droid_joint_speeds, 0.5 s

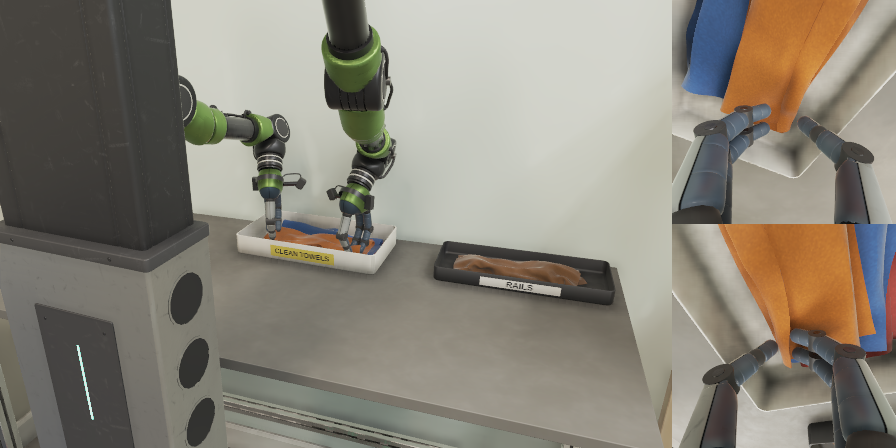R joints -11 35 28 19 -104 23, 519 -98 34, -9 3 -100, 96 -26 -9, 14, tips 0 -15 145, 12 15 146, -12 16 146. L joints -9 23 53 22 -109 35, 516 108 52, 1 0 -100, -91 -41 0, 30, tips 0 24 146, 12 -23 147, -12 -23 147. Torso joints 835. Base. Camera -596 -514 566, 86 35 -37, 38 -93 0

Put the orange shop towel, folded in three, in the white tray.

[-0.01, -0.08, 0.15, 0.00, -0.05, 0.04, 0.98, 0.000, 0.010, 0.000, 0.000, -0.008, 0.000, 0.000, -0.006, 0.000, 0.00, 0.00, 0.00, 0.00, 0.00, 0.00, 0.76, 0.000, 0.000, 0.000, 0.000, 0.000, 0.000, 0.000, 0.000, 0.000, 0.000, 0.000, 0.000, 0.000]
